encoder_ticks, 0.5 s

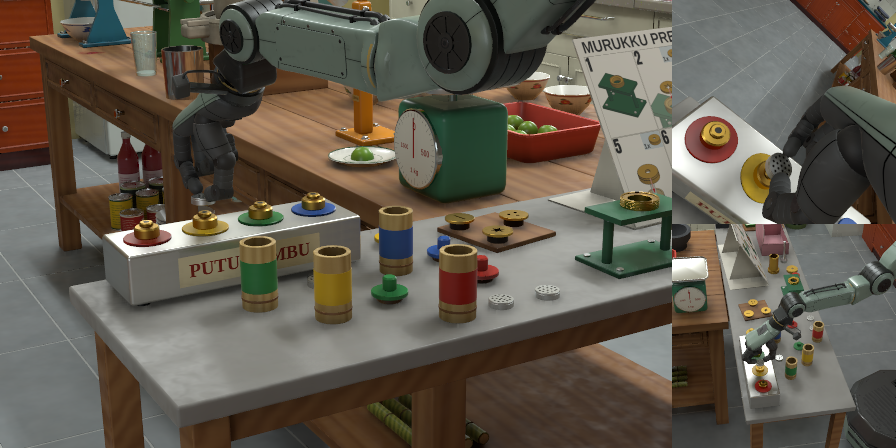R joints 7 40 53 -7 -57 12, 831 -90 112, -1 0 -100, 96 -28 -1, 12, tips 23 34 129, 23 76 131, 8 54 76, -14 51 67. Torso joints 735. Camera -219 866 520, 62 -72 -30, -76 -65 -2
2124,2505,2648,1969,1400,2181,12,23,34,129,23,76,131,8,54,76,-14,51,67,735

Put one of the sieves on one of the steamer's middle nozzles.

2122,2499,2646,1958,1417,2187,0,23,41,126,25,69,127,8,54,76,-14,51,67,735
